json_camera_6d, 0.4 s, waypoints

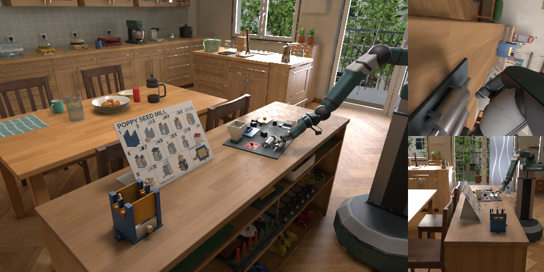R 386 15 1445, -67 36 65, -54 35 -76, 58, tips 15 -5 125, 15 94 127, 6 43 74. Base. Camera 1474, 1 -91 -42
{"arm": {"position": [0.386, 0.015, 1.445], "rotation": [0.501, 0.865, 0.039, -0.544, 0.350, -0.763], "gripper": 0.058, "thumb": [0.015, -0.005, 0.125], "index": [0.015, 0.094, 0.127], "middle": [0.006, 0.043, 0.074]}, "base": [0.000, 0.000, 0.000]}

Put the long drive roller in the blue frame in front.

{"arm": {"position": [0.386, 0.035, 1.453], "rotation": [0.505, 0.863, 0.035, -0.544, 0.349, -0.763], "gripper": 0.059, "thumb": [0.015, -0.005, 0.125], "index": [0.015, 0.099, 0.125], "middle": [0.006, 0.044, 0.074]}, "base": [0.000, 0.000, 0.000]}
